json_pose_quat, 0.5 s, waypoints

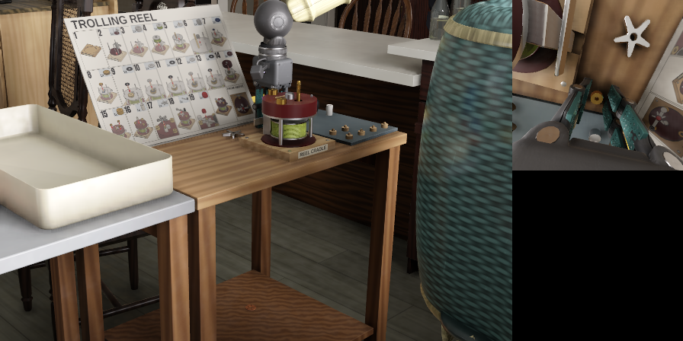R 703 -173 23, 1 1 -100, 100 -9 1, 31. Camera -363 1101 473, 62 -71 -33, -75 -66 1
{"arm": {"position": [0.703, -0.173, 0.023], "rotation": [0.000, -0.739, -0.674, -0.004], "gripper": 0.031}}

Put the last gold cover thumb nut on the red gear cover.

{"arm": {"position": [0.703, -0.176, 0.023], "rotation": [-0.001, -0.736, -0.677, -0.004]}}
